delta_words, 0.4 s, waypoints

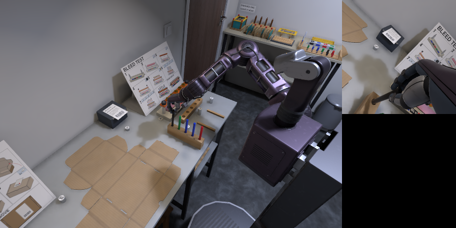R 30 685 747, 0 100 0, -83 0 55, 5, tips 13 29 105, 20 47 105, 6 47 106, -9 34 52, -18 33 47. Base. Camera 843, 2 69 73, 100 -3 0

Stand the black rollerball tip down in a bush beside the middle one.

R right 4 up 75 away 24 close 5t500505498i500499500m500496498r500500500l500500500 B500500500
